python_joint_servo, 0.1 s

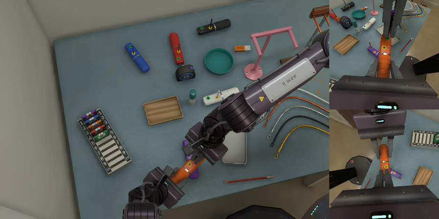R joints 114 28 -106 106 -61 19 93, 464 -3 219, 5 30 -95, 98 -17 0, 4. L joints 100 48 -113 102 -37 33 -124, 478 57 158, -11 -69 -71, -99 16 0, 34. Torso joints 741. Base. Camera 361 283 1326, 23 -30 -93, -80 -60 0
right.servo_j([1.990, 0.492, -1.850, 1.858, -1.066, 0.325, 1.624])
right.gripper.move(0.004)
left.servo_j([1.747, 0.838, -1.980, 1.773, -0.654, 0.582, -2.171])
left.gripper.move(0.034)
torso.move(0.741)
base.move(0.000, 0.000, 0.000)

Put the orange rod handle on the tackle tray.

right.servo_j([1.981, 0.490, -1.855, 1.854, -1.060, 0.320, 1.612])
right.gripper.move(0.000)
left.gripper.move(0.000)
